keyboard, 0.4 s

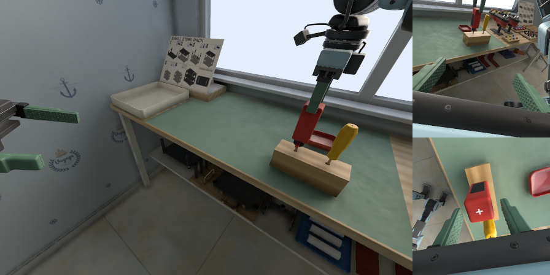R 273 166 375, 0 100 1, 64 -1 77, 62. L -238 145 205, 94 26 22, 23 -1 -97, 110. Base. Camera 395, 0 59 81, 100 0 0

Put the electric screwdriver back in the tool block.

R> r36 s24 i12 z18
